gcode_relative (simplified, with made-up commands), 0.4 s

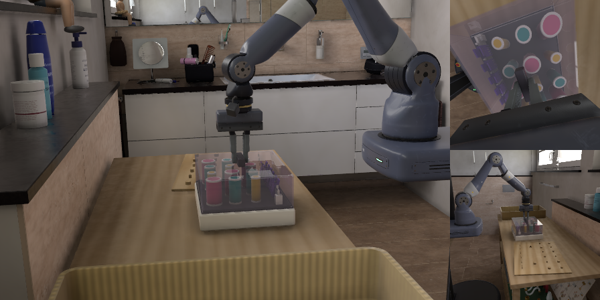R 535 75 921, 1 0 -100, 100 0 1, 18. Base. Camera 700 1390 1256, -9 -97 -23, -99 10 -3

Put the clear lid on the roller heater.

G91 G1 X0.0 Y0.0 Z0.0 A0.0 B0.0 C0.0 S35.6
